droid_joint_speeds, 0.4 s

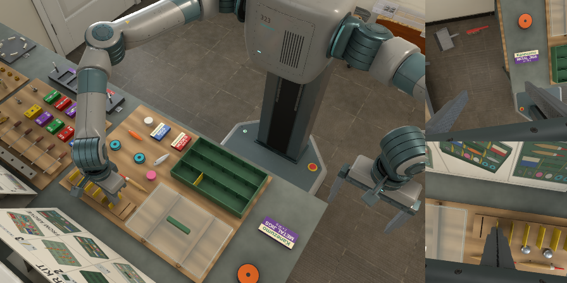R joints 91 24 -102 65 -84 79 -140, 752 -188 49, 0 0 -100, 1 -100 0, 1. L joints 105 70 -83 113 -77 107 -134, 494 422 258, 0 0 -100, 0 -100 0, 128. Torso joints 652. Base. Camera 975 352 1053, -46 -34 -82, -57 82 -1

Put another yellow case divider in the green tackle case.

[0.14, 0.08, 0.04, 0.36, 0.03, 0.10, 0.27, 1.00, 0.00, 0.00, 0.00, 0.00, 0.00, 0.00, 0.00, 0.00, 0.000, 0.000, 0.000, 0.000]
